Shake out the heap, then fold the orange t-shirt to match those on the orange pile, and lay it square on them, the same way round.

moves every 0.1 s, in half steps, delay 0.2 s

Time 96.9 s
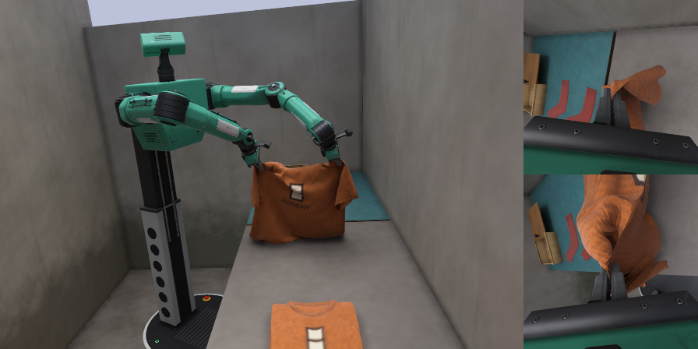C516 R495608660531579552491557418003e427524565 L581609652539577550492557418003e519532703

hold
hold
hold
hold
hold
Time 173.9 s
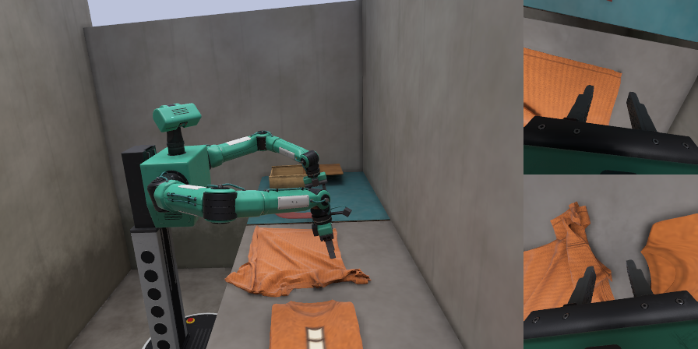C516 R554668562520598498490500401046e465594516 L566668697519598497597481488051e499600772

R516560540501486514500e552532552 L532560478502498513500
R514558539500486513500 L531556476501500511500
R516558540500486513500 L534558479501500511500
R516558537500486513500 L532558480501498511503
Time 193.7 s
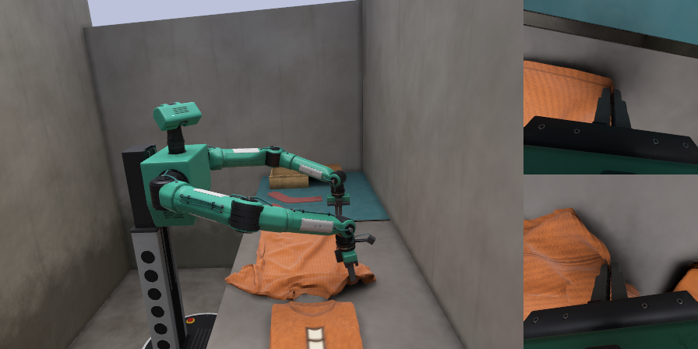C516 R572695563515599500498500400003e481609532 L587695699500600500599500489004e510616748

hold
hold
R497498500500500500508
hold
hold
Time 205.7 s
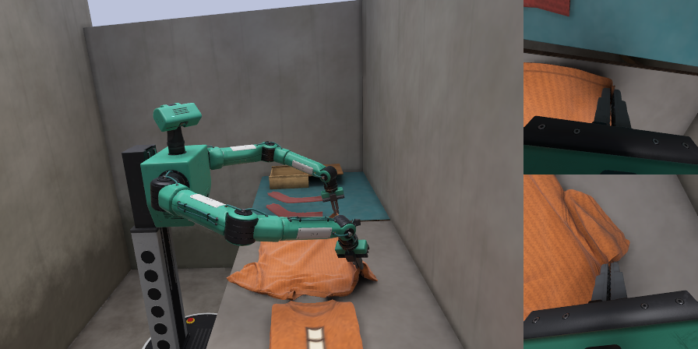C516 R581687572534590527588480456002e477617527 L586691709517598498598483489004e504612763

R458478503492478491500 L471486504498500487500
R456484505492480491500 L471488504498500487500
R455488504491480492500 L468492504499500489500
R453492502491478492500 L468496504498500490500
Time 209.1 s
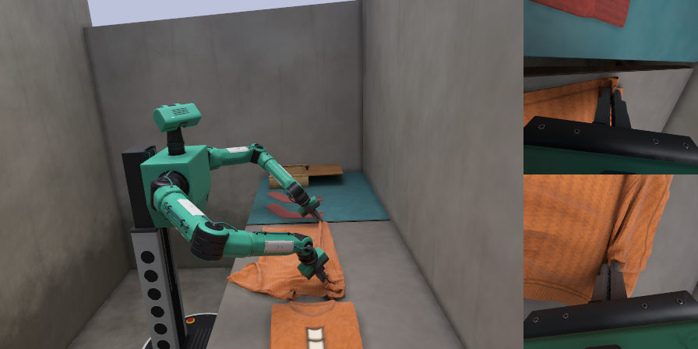C516 R548700574541587527577451541002e454618508 L567702711557582494582443491004e487620786

hold
hold
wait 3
R491476495500500500503 L487478502500500500503e497488503
R482454490500500500504 L476458503500500500504e490474515
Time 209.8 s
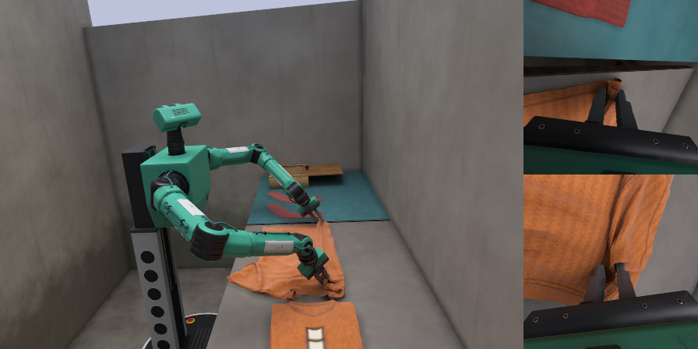C516 R548700574541587527577451541017e454618508 L567702711556582494582443491016e487620786

R479444488e479476485 L471446504
R481450489499502502503e483478489 L469452503502500501506
R498460496498510509500e512476505 L466460500501500511500
R516480503496520517504e536488520 L459472502502500523506
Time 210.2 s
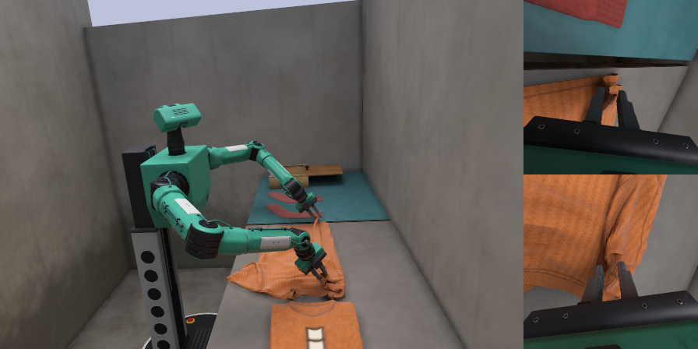C516 R545693572541587527577451541021e450615505 L563695712557582494582443491020e485615789

R525484505493526520500e552488531 L455474501502500525500
R523484507493526523500 L452472498504500527506
R520484507493526523500 L450474500504500527500
R520480507493526520505 L452470498504500527506
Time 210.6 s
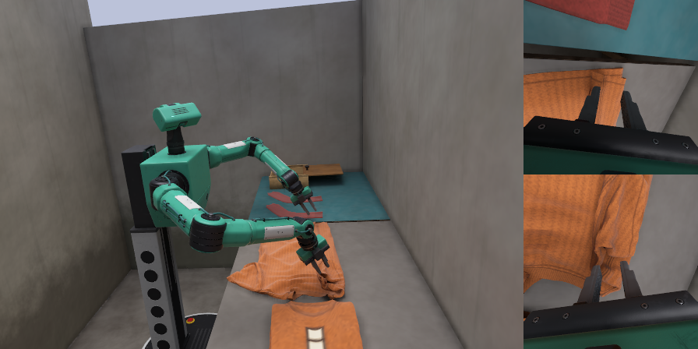C516 R547687571535592520586460532028e455611508 L555688712546589495588454490032e483609791

R519482506493526520500 L452472498502500528500
R520480507495526522503 L453470500502500528506
R520482507493526523500 L452470501504500527500
R520482507492526522504 L452470501502500525506
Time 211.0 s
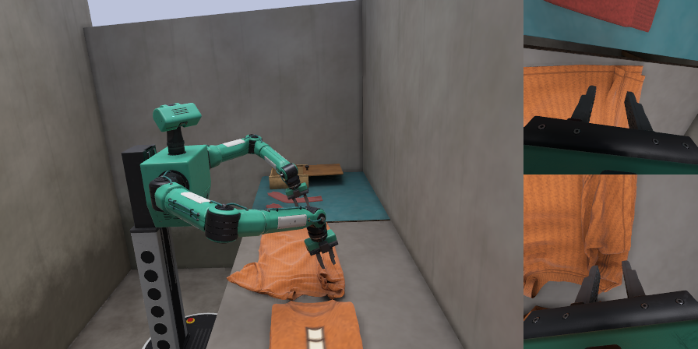C516 R552683572522597509596477515033e466608516 L544682712527596497596473489044e483605791

R520480507493526520500 L452470498502500525500
R518482507494524519500 L454472498502500525500
R509488505497516513500 L470482498501500517500
hold
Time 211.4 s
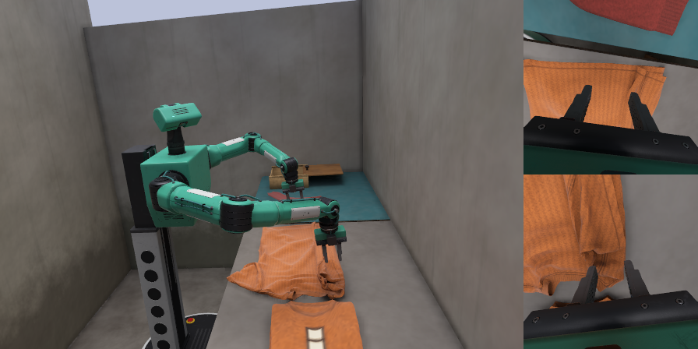C516 R557680574506600502600494496040e476605525 L534676712508600499599492489056e482603792

hold
hold
hold
hold
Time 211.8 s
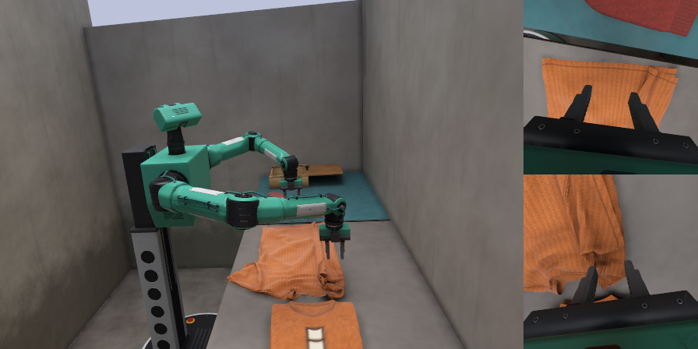C516 R559678575500600500599500489040e479605529 L531674712500600500599500489056e483602791

L500500500
hold
L498498499
hold
hold
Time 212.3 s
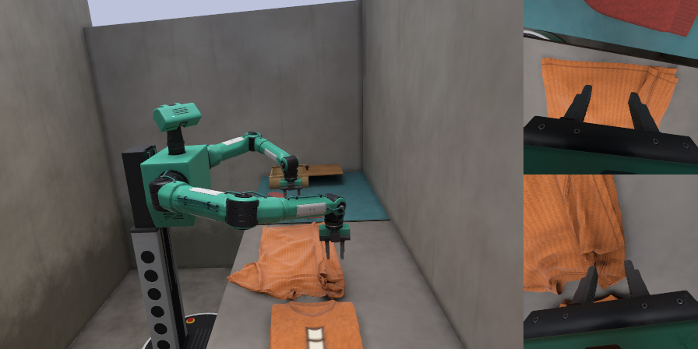C516 R559678575500600500599500489040e479605529 L531674712500600500599500489056e483602791

R498504499500514500500
R498508499499528502500e511502512
R500510500499534502500e510498513
R500508500499534502500
R498510499499534502500
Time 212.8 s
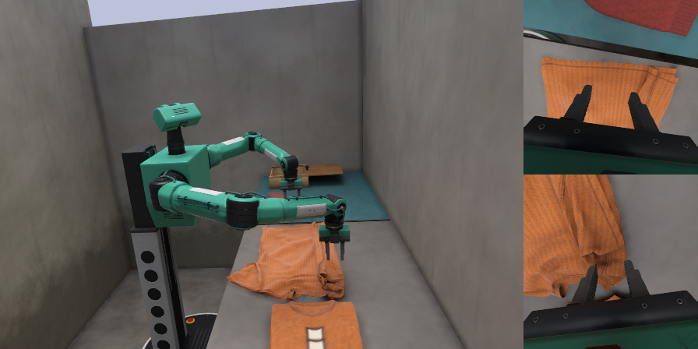C516 R559679574500600500598500482040e479605529 L531674712500600500599500489056e483602791

R500508497499536502497
R498510499499536502500
R498510499499534502500
R498510499499532502500
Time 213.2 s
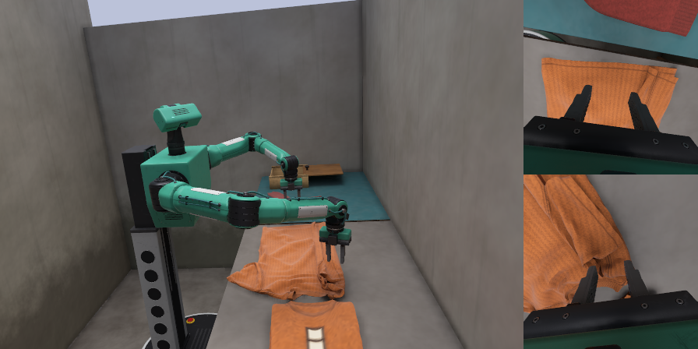C516 R559682574498600499590501457040e480606531 L531674712500600500599500489056e483602791

R498508499499534502500
R500508500500534500500e509500511
R500510500500534500500e509500511
R498508499499534502500e505508510
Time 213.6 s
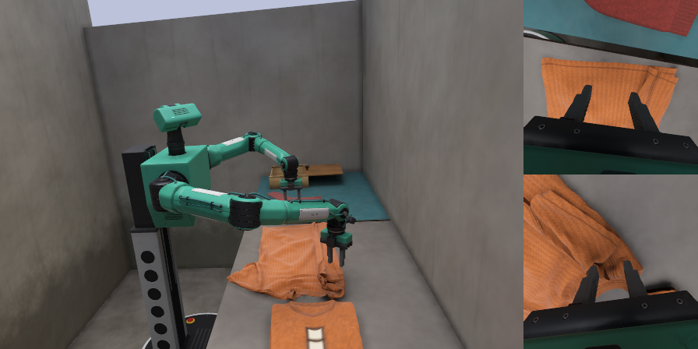C516 R559684574496600498576502435037e481607532 L531674712500600500599500489056e483602791

R498510499499534502500e509514511
R498510499499534502500e508510512 Le505494494
R498510499499534502500e505506510
R498508499499534502500 Le505498494
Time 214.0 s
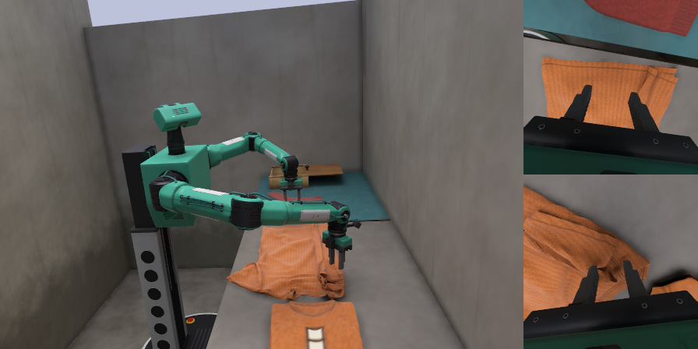C516 R560687574495600499554502416037e482608533 L531674712500600500599500489056e483602791

R498512499499534502500e505508510
R500510500499534502500
R501504498498534499500
R496512499499534502500
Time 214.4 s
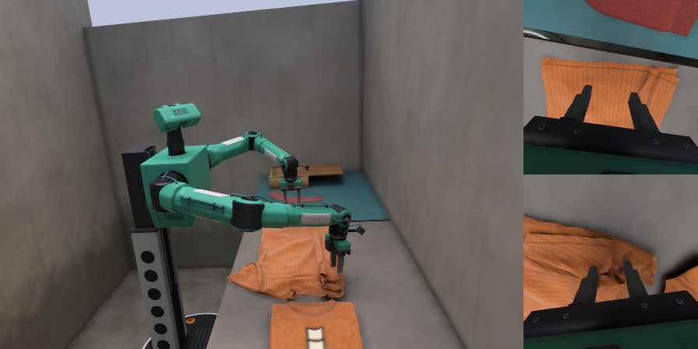C516 R560690574493600499530501405037e483609534 L531674712500600500599500489056e483601791

R498510499499534502500
R500510500499532502500
R498512499499530502500
R497516500500520500500
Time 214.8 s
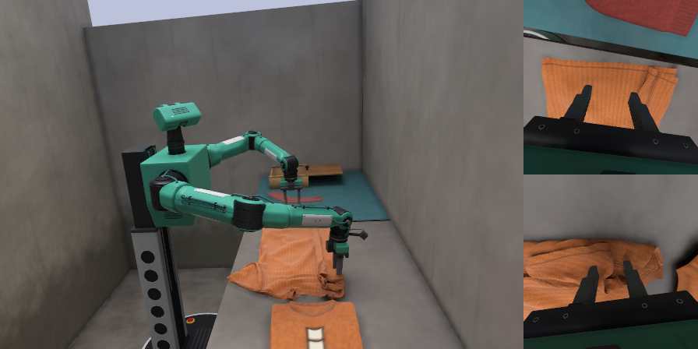C516 R560692574492600500508500400037e484610535 L531674712500600500599500489056e483600791

R497522500
R498526499
R498528499
R498528499e511514515
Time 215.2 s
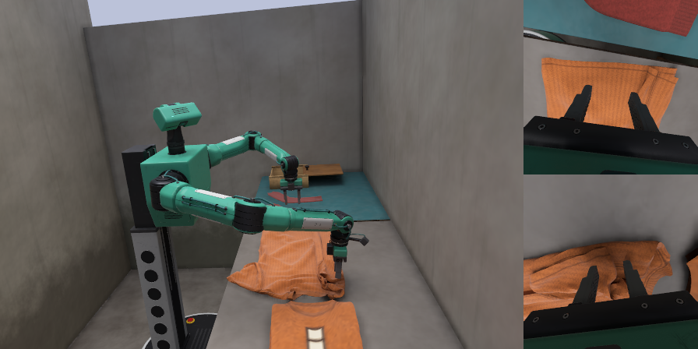C516 R560695574492600501490500401037e484613535 L531674712500600500599500489056e483600791

R497524500
R497512500
R498502499500500500497
R498500499500500500508
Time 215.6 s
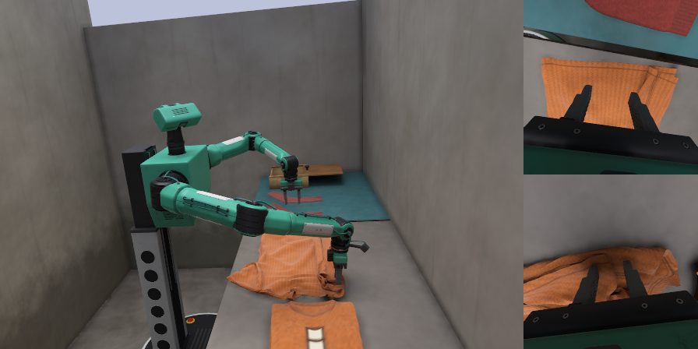C516 R560702573491600501490500401037e485615537 L531674712500600500599500489056e483601791

hold
R497498500
hold
hold
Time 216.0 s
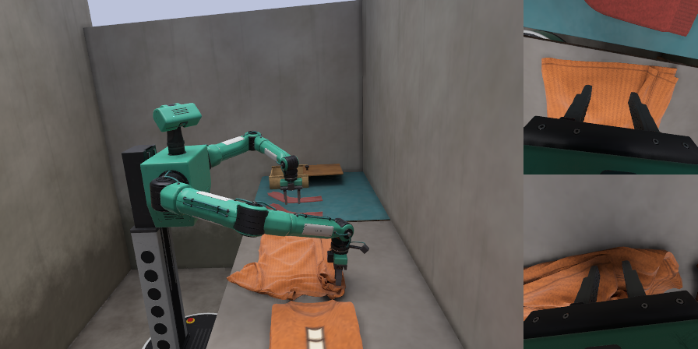C516 R560703573492600501490500401034e485616537 L531674712500600500599500489056e483601791

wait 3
R498498499500500500493
R498498499500500500490
R497500497500500500492
R497500497500500500490
R497498497
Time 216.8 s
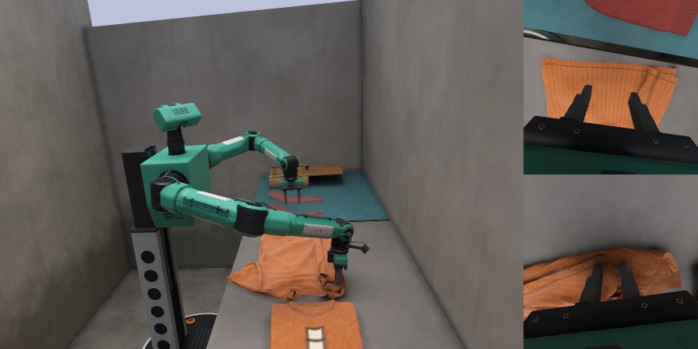C516 R560703573491600501490500401025e485616537 L531674712500600500599500489056e483601791

R497498497500500500496
R498498496
R498500496500500500496
hold
